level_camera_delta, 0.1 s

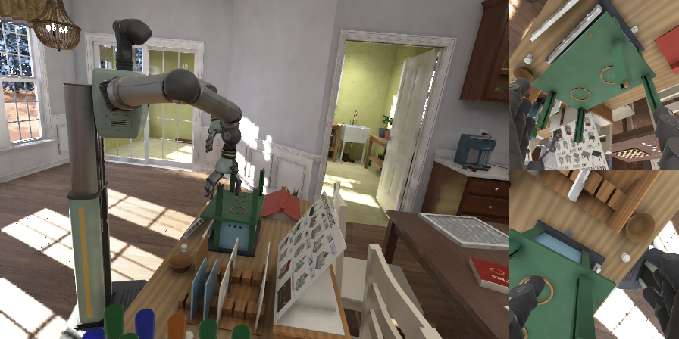R -89 401 1062, -7 100 -3, -86 -7 -50, 116, tips 0 -63 145, 23 61 147, 0 71 147, -23 61 147. L -150 302 1458, 25 90 -36, 81 1 59, 126, tips 0 74 145, 23 -73 147, 0 -74 147, -23 -72 147. Base. Camera 709, 2 27 96, 100 -9 0

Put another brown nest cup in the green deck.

R467524480498536499498t500499500i500500500m500498500r500500500 L497500500499502499499t500502500i500499500m500501500r500499500 B500500500
